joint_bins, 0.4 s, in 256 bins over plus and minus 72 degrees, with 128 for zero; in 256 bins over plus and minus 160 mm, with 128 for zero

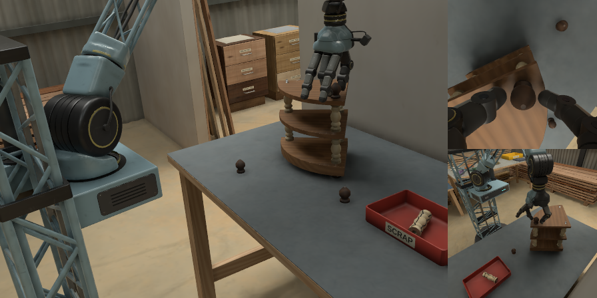R joints -26 41 -53 89 35 68 135, 766 -105 292, 0 0 -100, -98 -19 0, 40, tips 0 -32 176, 30 110 169, 0 31 178, -30 108 170. Torso joints 475. Base. Camera -215 -1014 684, 49 78 -39, 82 -57 -10

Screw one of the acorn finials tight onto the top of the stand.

137 122 145 128 116 123 66 71 128 128 128 128 134 123 128 126 128 128 135 122 128 128 128 128
